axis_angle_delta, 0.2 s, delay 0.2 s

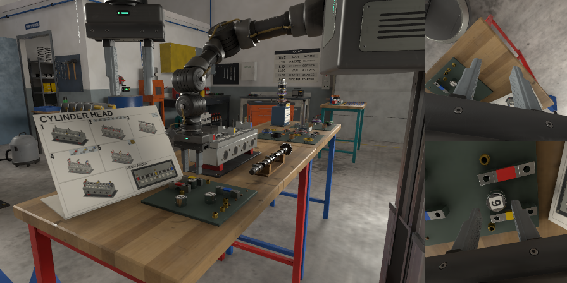R 505 -137 63, 0 0 -100, 97 -26 0, 42. L 449 280 335, 0 0 -100, 94 35 0, 42. Base. Camera 197 679 343, 27 -94 -21, -96 -28 0

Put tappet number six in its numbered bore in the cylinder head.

right position: 0.0 0.0 -0.6; rotation: -0.24 -0.91 0.33 0.4
left position: 0.0 -0.1 0.0
base: 0.0 0.0 0.0
